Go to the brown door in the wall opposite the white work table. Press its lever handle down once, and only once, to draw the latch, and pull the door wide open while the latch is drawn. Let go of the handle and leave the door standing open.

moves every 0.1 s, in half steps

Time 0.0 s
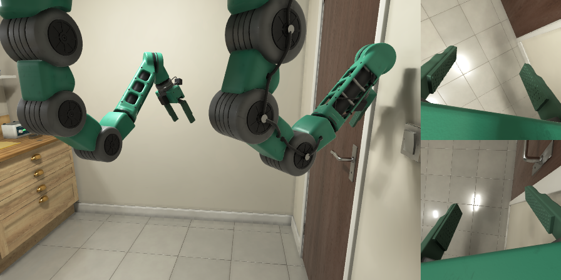C515 R603552479491584553598498520104e543551403 L469556524539588527568492427104e418555434

L500500500500500500460
L498500504500496500460
R497504500499500498500 L495500510497490500460
R493508501497498497500 L489500517494480500500
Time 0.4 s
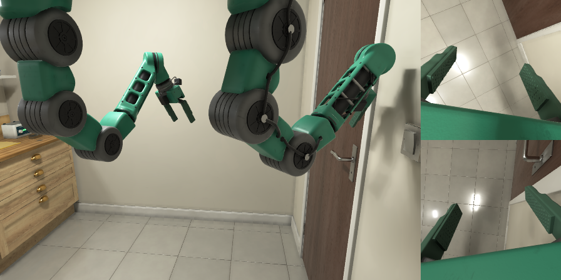C515 R603553479491585553598498520104e543551403 L468556525538588527571491430104e418554435

R487512500496498495500 L480500530490468498500
R486516499495498494500 L474498540487456498460
R483518499495498494500 L469498547487448498460
R482520497494496492500 L468498548487442498465
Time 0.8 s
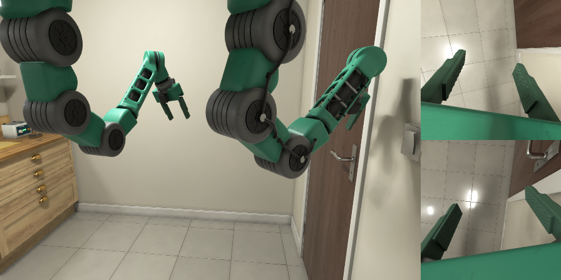C515 R600556479494587550597494522104e540552402 L463556533530590531589484458072e419552439

R481520496494496492500 L465498548487440498500
R481520496494496492500 L463492547489440496500
R479520497492496491500 L461492546490440495500
R479520494492496491500 L459492545492440496500
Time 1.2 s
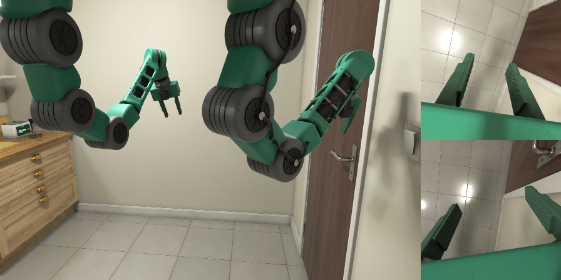C515 R596560478498589545596489525104e535553400 L455554543519592534598480499050e420549446

R479520494492496491500 L460492542493440495500
R479520491492496491500 L461488541496440495500
R479518491492496491500 L458488540496440495500
R479516491492496491500 L457486539496440495500
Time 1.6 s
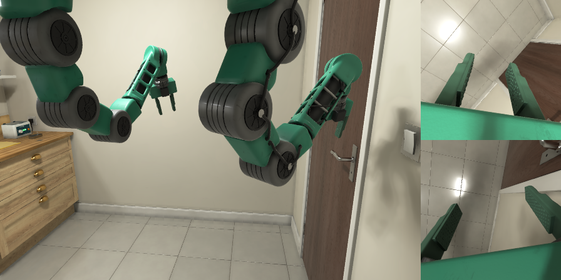C515 R592564477503591540595484528104e530554397 L447552551507593536588477541050e421546452

R479516491492496491500 L457484536498442494500
R480514488491494489500 L456484535500440494500
R480514486491494489500 L455482533503440495500
R480512486492494488500 L453480532503440495500
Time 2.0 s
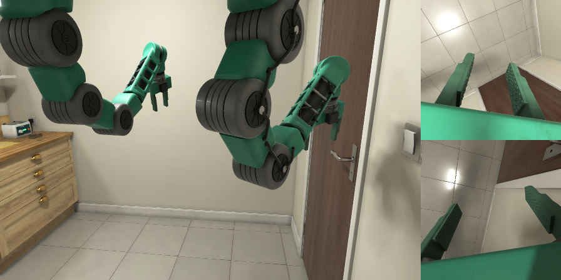C515 R588567474509593535592479533104e526555393 L438549558496593537562474574050e421541457

R480512486492494488500 L455480530503440495500
R481510484491494486500 L454478529506440495500
R481508484491494486500 L452478527507440496500
R483508483492494488500 L455478525509444495500
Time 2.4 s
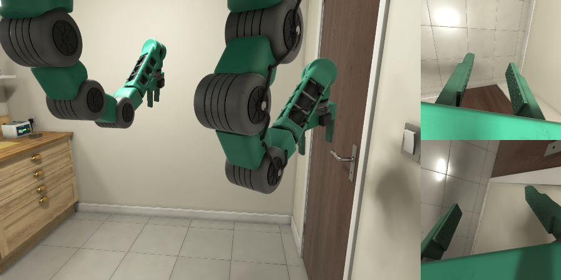C515 R584569471516594530588473538104e522555388 L428544564484592536526469591050e421537463

R484506484492494491500 L460478521509450495500
R490502488494496492500 L469482516507462496500
R494502492496498495500 L479488510504476499500
L488494505503486500500
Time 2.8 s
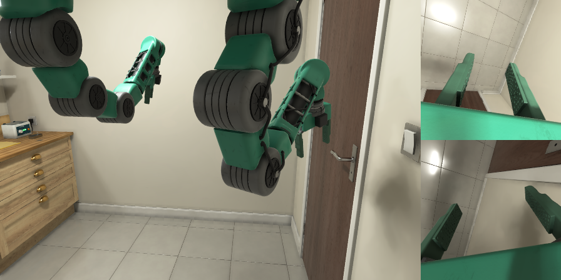C515 R582570469520594528586470541104e520555385 L422541567477591535503464593050e420534466

R499502498499500498500
hold
hold
hold
R500504500 L500504500
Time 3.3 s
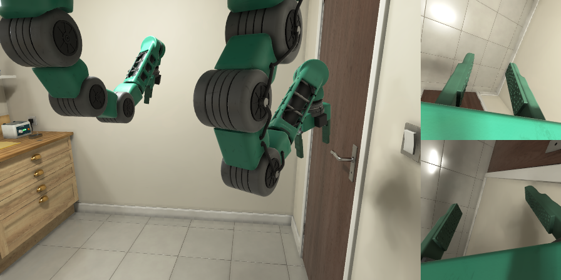C515 R582570469520594527586469541104e520555384 L422541567476591535501464593050e421533466

R500514500e499514498 L500514500e500514500
R500528500e500530500 L500528500e500530500
R500542500e500542500 L502542499e500544500
R500550500e497546497 L500550500e499550498
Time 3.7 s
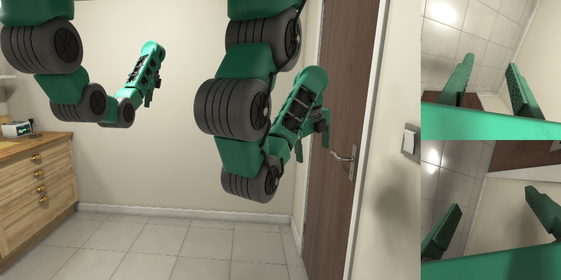C515 R582575469520594527586469541104e519560384 L422546567476591535501464593050e421539466

R500556500e496548495 L500556500e500552497
R500554500e497550497 L500554500e499550498
R500550500e499550498 L500548500e500548500
R500548500e499550498 L500546500e500548500
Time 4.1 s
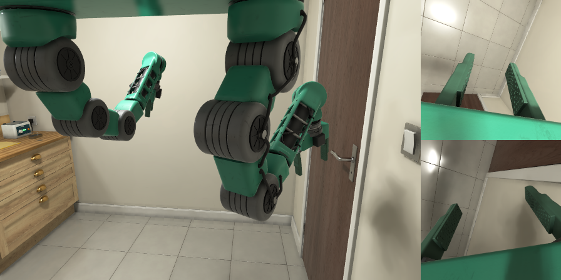C515 R582586469520594527586469541104e519570384 L422557567477591535501464593050e420549466

R500546500e500548500 L500548500e500548500
R500544500e500548500 L500546500e500546500
R500542500e500546500 L500544500e500544500
R500544500e499546498 L500544500e500544500
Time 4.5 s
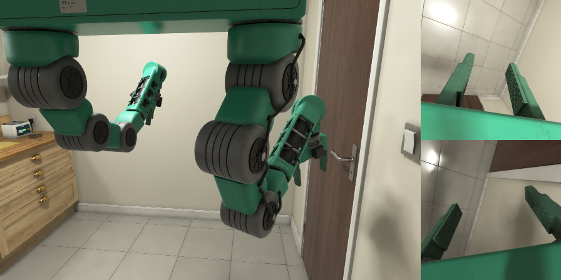C515 R582595469520594527586469541104e519579384 L422567567476591535501464593050e421559466

R500546500e499546498 L500546500e500546500
R500540500e501544502 L500540500e500544503
R500530500e503540503 L500528500e501536504
R500514500e503524503 L500514500
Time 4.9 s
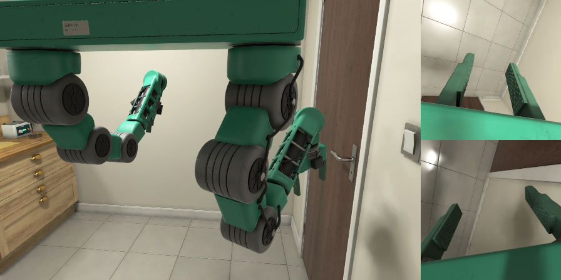C515 R582603469520594527586470541104e519588384 L422574567476591535501464593050e421567466

hold
hold
hold
hold
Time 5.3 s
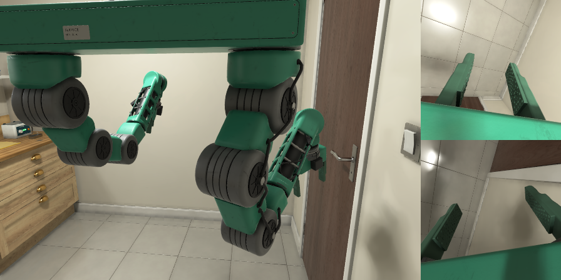C515 R582604469520594527586469541104e520589384 L422575567476591535501464593050e421568466

hold
B500500499
B501502495
B502505489
B503509483
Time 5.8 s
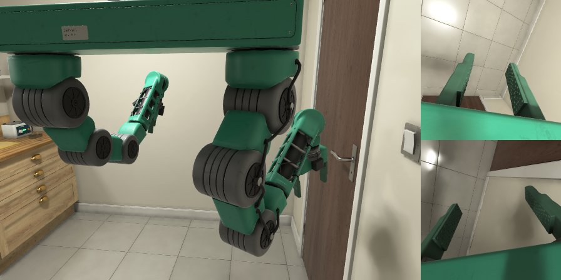C515 R582604467521594527587469540104e518589384 L425575569477591536503464593050e421568467

B505512477
B506515470
B508517463
B509520457
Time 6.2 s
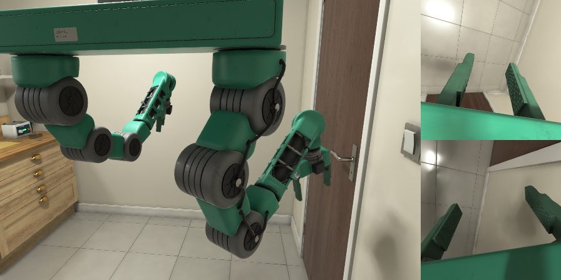C515 R582604459523594525590470531104e511589383 L435576575481591538512464593050e421568474

B510522452
B511525447
B512527442
B513530437
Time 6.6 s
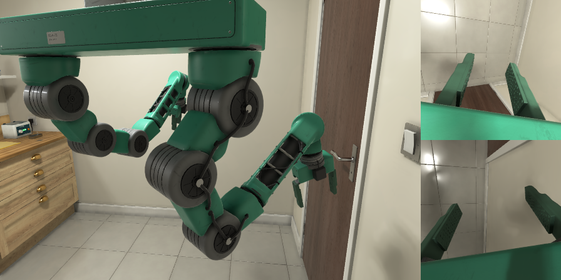C515 R580604446527594521594470516104e498589382 L454575585487591540527464589050e424568487

B514531434
B515533430
B516534427
B518536422
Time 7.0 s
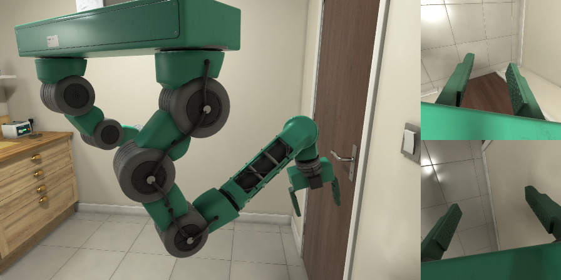C515 R574604429531594514595470495104e481589384 L481576592496591542546464581050e430568502

B518537420
B518539417
B519539415
B519539416
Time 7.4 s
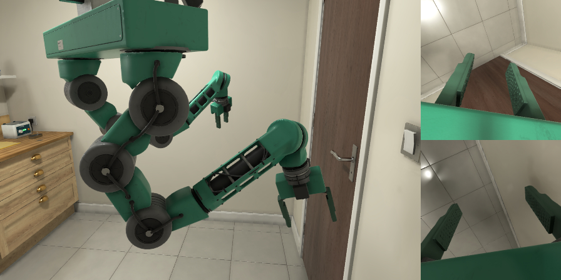C515 R563604412533594506591470472104e463589391 L514576593507591542565464567050e442568518

B519539415
B519539416
B519540414
B518539416
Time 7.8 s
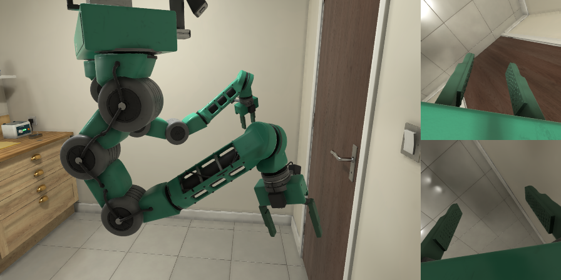C515 R548604398534594498581470449104e445589403 L546575585517591539580464549050e458568531

B519539416
B518538419
B518537421
B517535424
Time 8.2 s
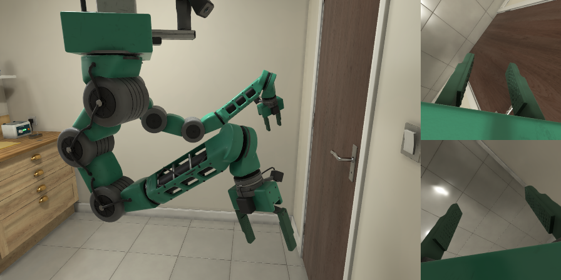C515 R531604388532594490566470432104e432589419 L574575571526591534589464528050e476568540

B516534426
B515532430
B514531435
B513529439
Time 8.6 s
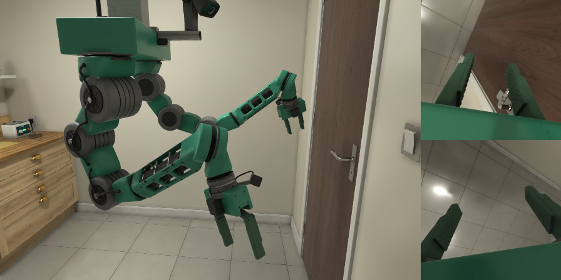C515 R515604384530594483551469419104e425589434 L595575553532591528593464509050e493568543

B512526444
B511524449
B509521454
B508519460
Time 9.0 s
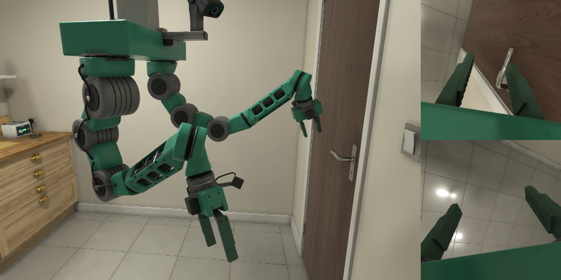C515 R503604382527594479538470413104e421589446 L607575538536591522593464495050e505568543

B507516466
B505513473
B504510479
B503507485
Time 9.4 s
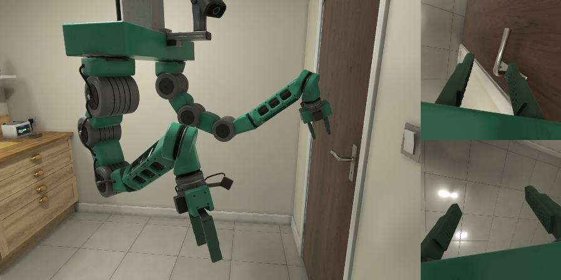C515 R497604382525594477532469410104e420589453 L612575530538591520593464489050e512568543

B502504491
hold
hold
hold
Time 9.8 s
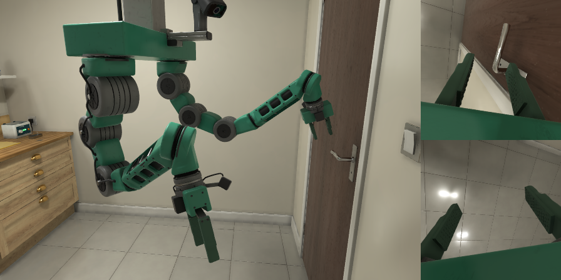C515 R496604382524594476530469410104e420589455 L613575528538591519592464487050e513568542

E512500
E535499
E568498
E600497
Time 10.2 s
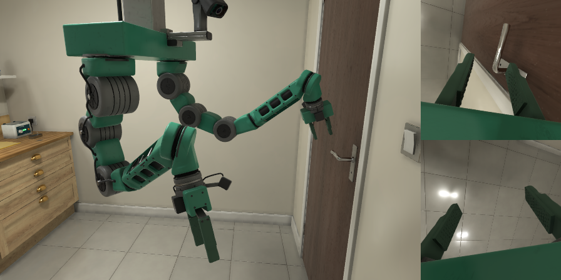C515 R496604382524594476530469410104e420589454 L613575528538591519592464487050e513568542

E627496
E645496
E652496
E648496
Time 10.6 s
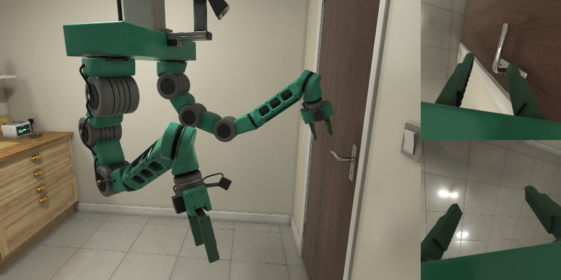C515 R496604382524594476530469410104e420589455 L613575528538591519592464487050e513568542

E633496
E607497
E574498
hold
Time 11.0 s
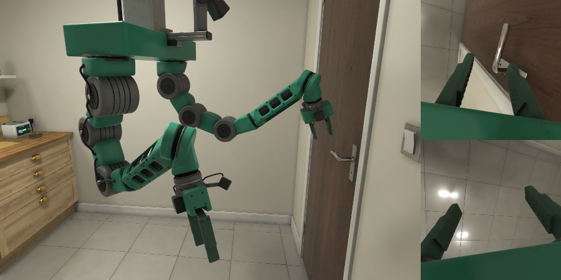C515 R496604382524594476530469410104e420589455 L613575528538591519592464487050e513568542

hold
hold
hold
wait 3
L512506503499500502500
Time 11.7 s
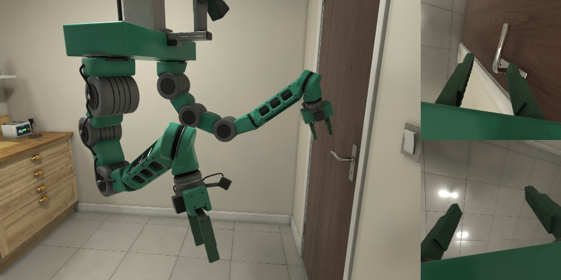C515 R496604382524594476530469410104e420589455 L613575528538591519592464487050e513568542

L525516508500498504500
L541534515501498507500
L551550518501498507500
L551564520499498506500
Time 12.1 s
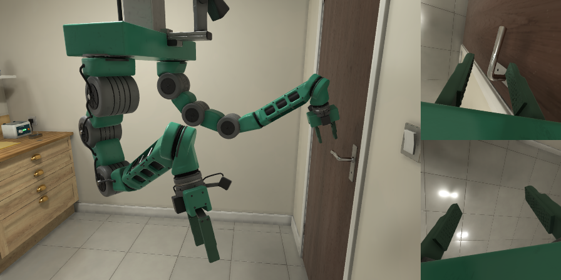C515 R496604382524594476530469410104e420589455 L621582531534592520594468488050e518564543

L546570520499498506500
L538572518
L532566517
L523556513
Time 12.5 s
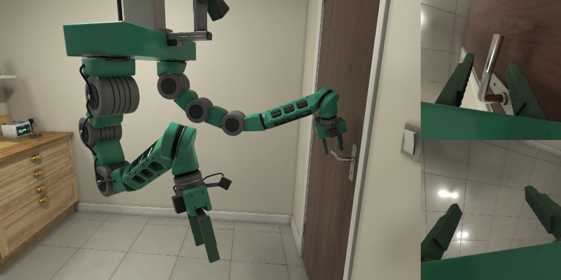C515 R496604382525594476530469410104e420589455 L628594534530593520595471489050e522562545

L517546510
L513530506
L507520503
hold
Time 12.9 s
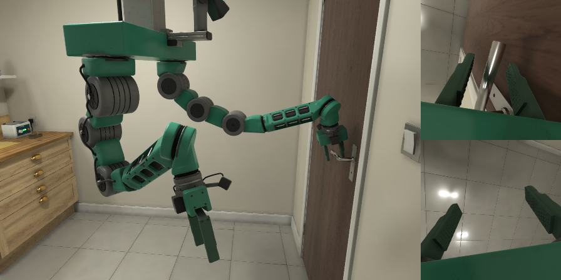C515 R496604382524594476530470410104e420589454 L632602536531593520595471489050e522562546

hold
hold
L502500501500500500460
L502500501500500500460
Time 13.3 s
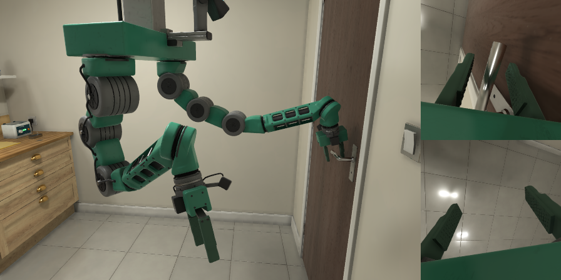C515 R496604382524594476530470410104e420589454 L632603536531593520595471489050e522562546

L500500500500500500460
hold
L498500499500500500460
L500500500500500500462
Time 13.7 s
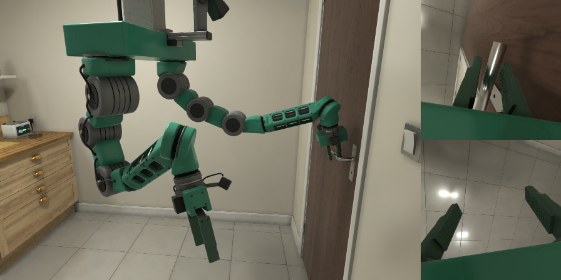C515 R496604382524594476530470410104e420589454 L631603536531593520595471489024e522562546

hold
hold
hold
hold
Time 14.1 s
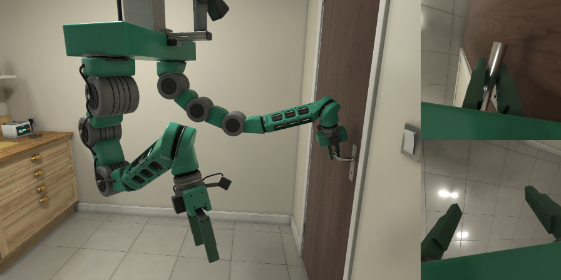C515 R496604382524594476530470410104e420589454 L631603536531593520595471488017e522563546

hold
hold
hold
hold
L501506498493492501500
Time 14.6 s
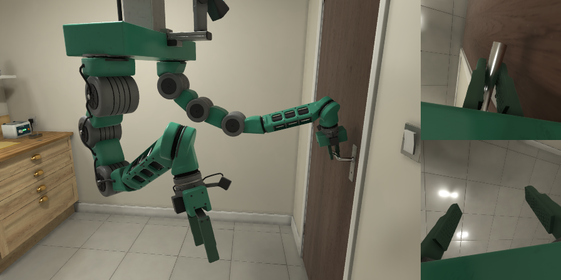C515 R496604382524594476530470410104e420589454 L631603536531593520595471487016e522563546

L502516496486490502500
L500528491478488505500
L500538487473484505500
L500542482471484506500
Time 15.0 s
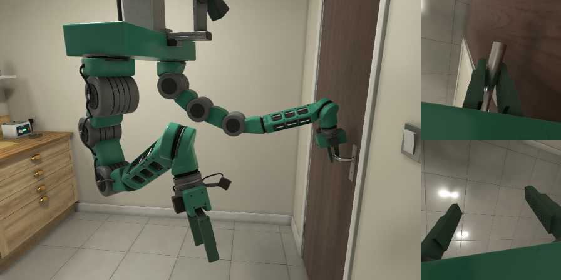C515 R496604383524594477530470410104e420589455 L631607534529596507596472493016e522564549

L499540479472482507500
L498536477473484510500
L498532477478484509500
L498524481485486508500
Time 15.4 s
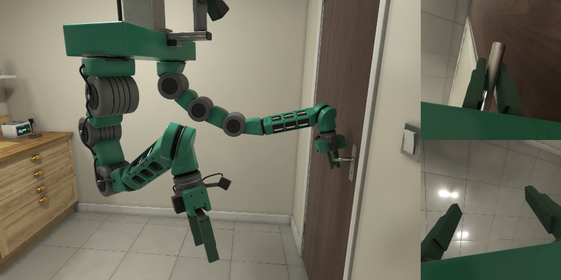C515 R495604383524594477530470410104e420589455 L631614530525596489597475502017e522565552

L498518486490488506500
L493512492495492506500
L484510497499494506500
L466508502501498507500
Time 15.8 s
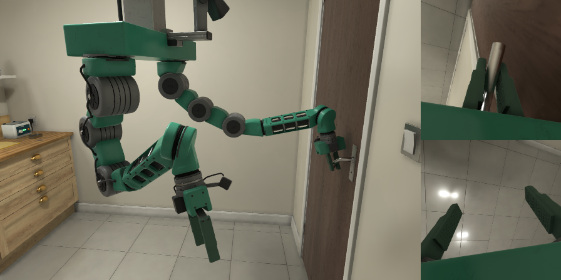C515 R496604382525594477530470410104e420589454 L630615529525596485597476505016e521566552

L444508507501502507500
L424508511499504506500
L413508516499506506500
L405508524501508507500
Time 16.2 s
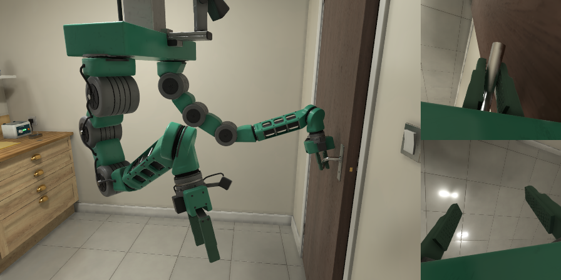C515 R496604382524594477530470410104e420589454 L617615532524596483597476497016e511578555

L399508527501510507500
L397508531501510507500
L395508534504510506500
L397508540504510506500
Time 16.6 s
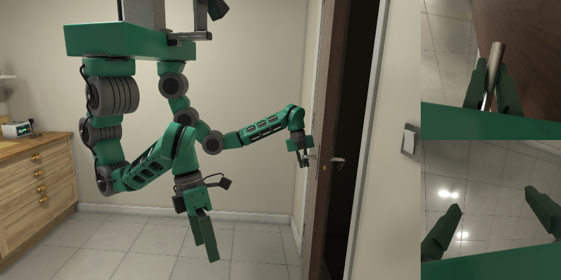C515 R496604382524594477530470410104e420589454 L598615538522596481596475485016e496589559

L399508541501510507500
L402508544501510507500
L402508549503510508500
L404508552504510506500
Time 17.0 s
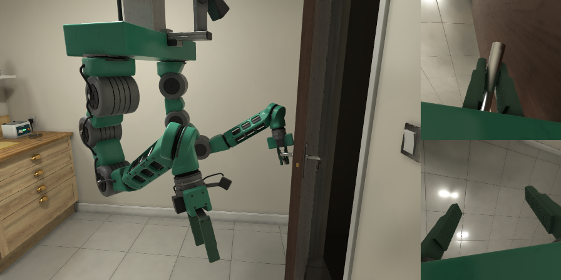C515 R496604382524594477530470410104e420589454 L578615548519596478593476473016e481595563

L405508555504510506500
L409508557504510506500
L410508559502510505500
L413508563502510505500
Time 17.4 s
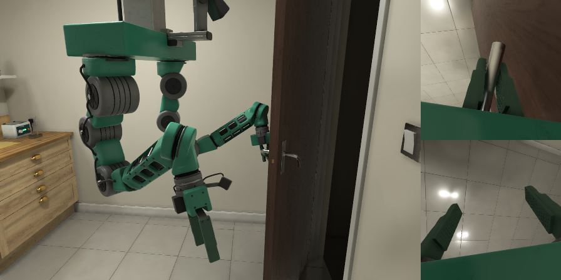C515 R496604382525594477530470410104e420589454 L560615559516596476589476461016e466597564

L414508565504510506500
L416508569504510506500
L420508571504510506500
L422506576505510504500
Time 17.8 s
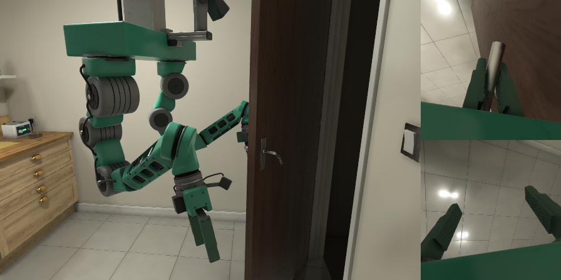C515 R496604382525594477530470410104e420589454 L544615573512596474583476450016e455595563

L426506578505510504500
L428506581505508504500
L430506582506510505500
L433506586506510505500
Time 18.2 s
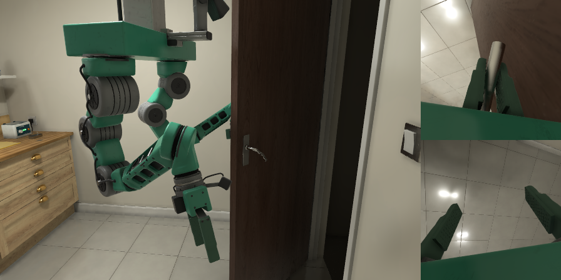C515 R496604382525594477530470410104e420589454 L530615588509596473576476440016e448587559

L436506583505508504500
L446506576505506504500
L457506562506504505500
L471506544506500505500
